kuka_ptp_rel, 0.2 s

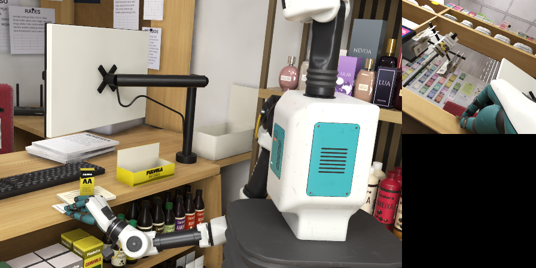R joints 7 9 70 -141 -43 148, 577 -280 5, 88 -41 -22, 20 -9 97, 0, tips 14 41 126, 16 53 126, 7 43 70, -10 41 63, -21 39 57. Torso joints 368. Camera 339 889 526, -10 -97 -23, -99 8 8

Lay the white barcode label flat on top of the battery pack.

PTP_REL {A1 0.02, A2 -0.64, A3 0.55, A4 3.04, A5 -0.65, A6 2.16}
GRIP(0.2)
